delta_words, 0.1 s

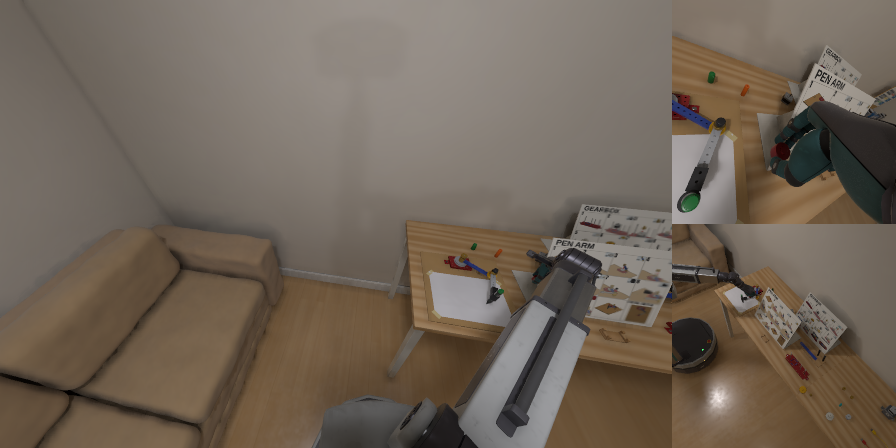R 721 687 454, 0 100 2, 76 -1 65, 19, tips 15 30 122, 24 63 123, 6 65 123, -8 28 64, -17 31 57. Base. Camera 872, 0 68 73, 100 0 0

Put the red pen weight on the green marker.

R near 1 tipaway 0 close 15t501509497i499496499m500495498r500500499l501500501 B503524500
